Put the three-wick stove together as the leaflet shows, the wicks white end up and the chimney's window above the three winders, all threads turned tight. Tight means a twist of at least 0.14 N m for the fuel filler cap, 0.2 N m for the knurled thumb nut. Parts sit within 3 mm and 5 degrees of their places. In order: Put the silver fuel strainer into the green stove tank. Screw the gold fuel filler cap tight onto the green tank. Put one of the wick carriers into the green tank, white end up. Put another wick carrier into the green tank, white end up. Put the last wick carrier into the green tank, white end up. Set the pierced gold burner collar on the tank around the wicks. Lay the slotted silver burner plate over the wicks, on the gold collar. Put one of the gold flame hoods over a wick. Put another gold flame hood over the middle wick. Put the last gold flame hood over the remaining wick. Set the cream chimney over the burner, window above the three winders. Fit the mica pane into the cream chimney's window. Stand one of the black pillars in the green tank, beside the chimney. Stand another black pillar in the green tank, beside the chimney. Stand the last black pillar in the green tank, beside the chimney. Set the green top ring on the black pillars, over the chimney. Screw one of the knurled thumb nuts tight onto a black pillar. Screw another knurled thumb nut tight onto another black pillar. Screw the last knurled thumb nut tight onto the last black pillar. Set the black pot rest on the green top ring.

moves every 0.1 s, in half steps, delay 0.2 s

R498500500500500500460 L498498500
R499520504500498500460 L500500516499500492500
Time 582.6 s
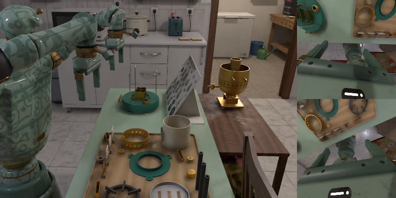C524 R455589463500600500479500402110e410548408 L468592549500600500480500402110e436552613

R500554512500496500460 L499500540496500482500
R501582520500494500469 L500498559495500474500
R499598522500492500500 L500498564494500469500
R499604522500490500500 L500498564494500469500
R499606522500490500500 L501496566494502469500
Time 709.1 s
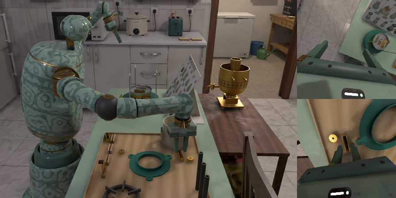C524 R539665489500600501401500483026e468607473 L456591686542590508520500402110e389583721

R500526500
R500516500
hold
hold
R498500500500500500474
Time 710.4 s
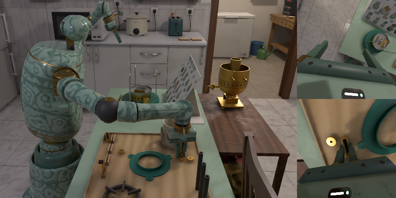C524 R539672489500600501401500483014e468610473 L456591686542590508520500402110e389583721

R500410500
R500394500
R498390502500498500500
R495390511500488500500
R491394523500476500500
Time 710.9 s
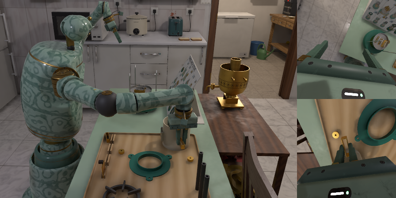C524 R539652489501600501401501483014e468602473 L456591686542590508520500402110e389583721

R482414549500470502500
R474438578498466502500
R468468597500464500500
R465490603500464500500
R463502604500466502500
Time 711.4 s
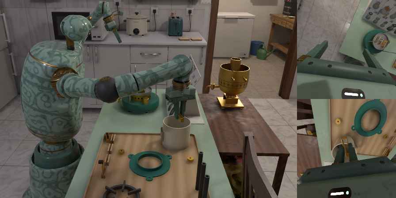C524 R535628500500600500407501462014e469590476 L456591686542590508520500402110e389583721

R463508606502466502500e521512521
R462510608502464502500
R464510608502464502500
R464508610502464500500
R462508608502464500500
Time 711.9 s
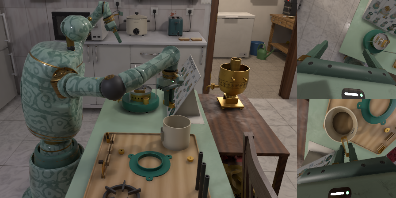C524 R527628525500600500423500437014e473591481 L456591686542591508520500402110e389583721

R462510608500464500500
R463510606500466500500
R463508606502466500500
R464508608502464502500
R464510608502464502500
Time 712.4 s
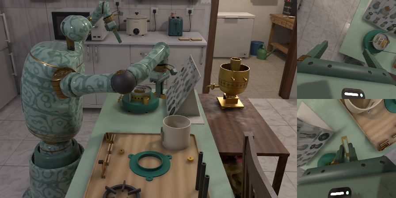C524 R516630557500600499451500413014e481590495 L456591686542591508520500402110e389583721

R465508603502466500500e522508580
R471506586502472500500
R476506566502478500500
R486504534502488500500
R495500511
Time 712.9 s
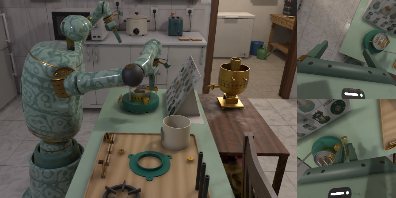C524 R507633584499600500480500402014e488590516 L456591686542591508520500402110e389583721

hold
hold
hold
B499506501
B496516501
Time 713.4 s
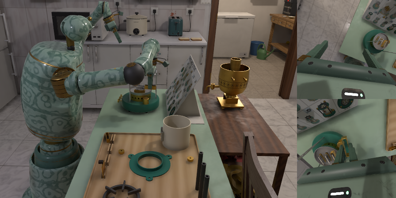C524 R506633589499600501485501401014e488591519 L456591686542590508520500402110e389583721

B493527500
B491535501
B490540501
B490542501
B490542500
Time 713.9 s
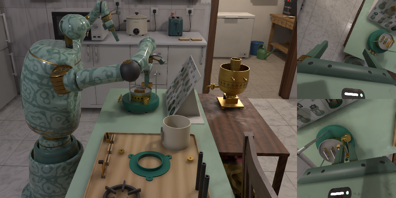C524 R500633601500600501486501401014e484591529 L450591698542590508520500402110e384583731

B491536500
B493528501
B496518501
hold
hold
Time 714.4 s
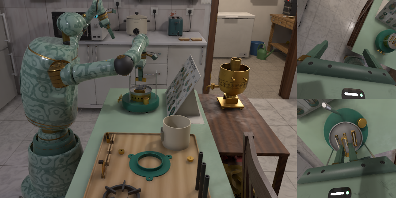C524 R491633619500600500486500401014e475591548 L441591716542590508520500402110e375583749

hold
hold
hold
hold
hold
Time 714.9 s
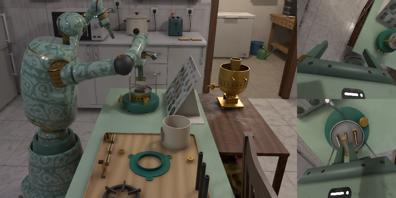C524 R491633620500600501486501401014e474591550 L441591717542590508520500402110e374583751

R498508496
R497518494
R498522496
R500520498
R500520500
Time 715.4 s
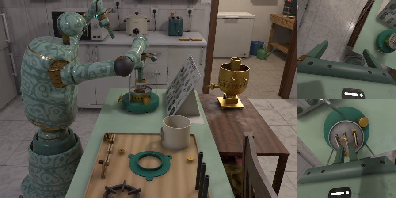C524 R491636619500600501486500401014e475592549 L441591717542590508520500402110e374583751

R500520500
R498522500
R498522498
R500520498
R500520498
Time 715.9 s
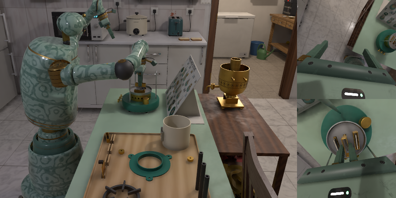C524 R491642619499600501486500401014e475596549 L441591717542590508520500402110e374583751

R498520500
R498520500
R500514500
R500510498
hold
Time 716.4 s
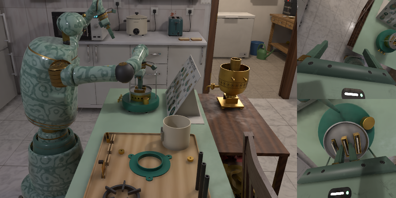C524 R491648619499600500486500401014e475599548 L441591717542590508520500402110e374583751

hold
hold
R498500500500500500510
R498500500500500500508
hold
hold
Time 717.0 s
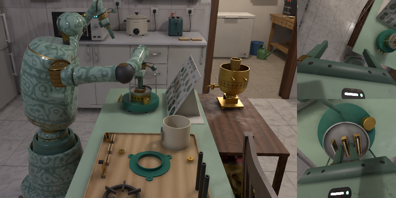C524 R491649619500600501486501401019e475600548 L441591717542590508520500402110e374583751

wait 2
R500500498
R500498498
R500486500
R500472500
R498462498500510500500
R499454490500524500500
R498448466500544500500
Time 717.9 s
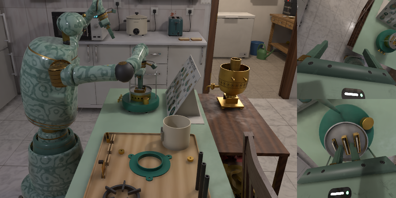C524 R491645619500600501485501401022e475598548 L441591717542590508520500402110e374583751

R494448438500560500500e489488449
R491468414500568500500
R491494400500572500500
R491510396498572502500
R489514397498572502500
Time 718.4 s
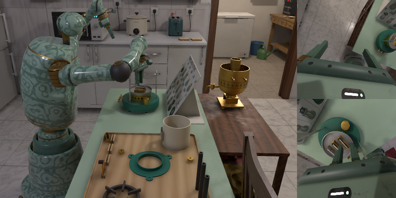C524 R490634604501600501439501421022e473594537 L441591717542590508520500402110e374583751

R485514399498572500500
R483516397498572500500
R481516398500572500500
R479516398500572502500
R475516398498572502500
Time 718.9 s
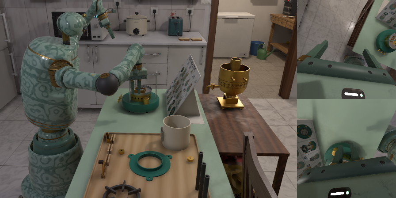C524 R487638576501600501403501477022e462600513 L441591717542590508520500402110e374583751

R469516401498570500500
R461516404498572500500
R454516407500572502500
R446516412500572502500
R439516417498572500500
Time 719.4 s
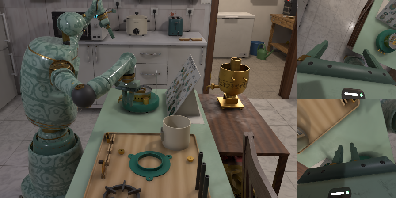C524 R478642550500600501410500543022e441605493 L441591717542590508520500402110e374583751

R433520422498572500500
R432526428500570502500
R439546437500564502500
R451564450498556500500
R470568470498534500500
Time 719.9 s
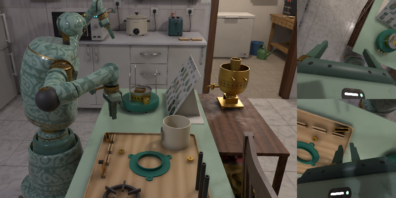C524 R462649528500600501457499590022e410604481 L441591717542590508520500402110e374583751

R486558486500512500500
R495534495
hold
hold
hold
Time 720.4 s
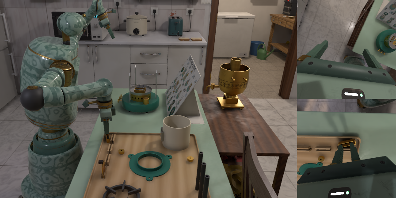C524 R456663522500600500477500597022e397602480 L441591717542591508520500402110e374583751

R500500500500500500540
R500500500500500500540
R500498500500500500540
R498498500500500500514
hold
hold
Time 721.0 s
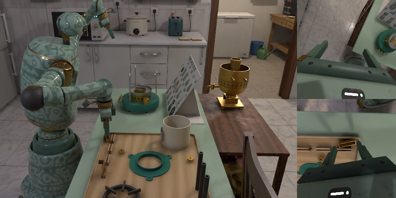C524 R456663522500600500477500597062e397602480 L441591717542590508520500402110e374583751

R500502500
R500510500
R500518500
R498520500
R500522500e500508498
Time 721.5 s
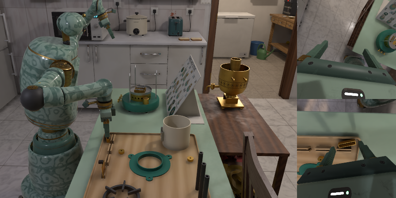C524 R456664523500600500477500597072e397602480 L441591717542590508520500402110e374583751

R500522500
R500520500
R498512500
hold
hold
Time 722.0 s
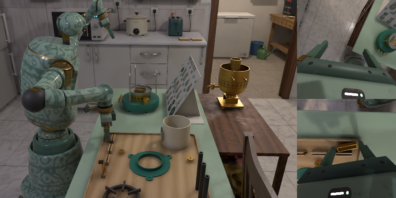C524 R456670523500600500477500597072e398604480 L441591717542590508520500402110e374583751

R498498500500500500460
R500498500500500500460
R500500500500500500460
R500500500500500500490
R498500500500500500490
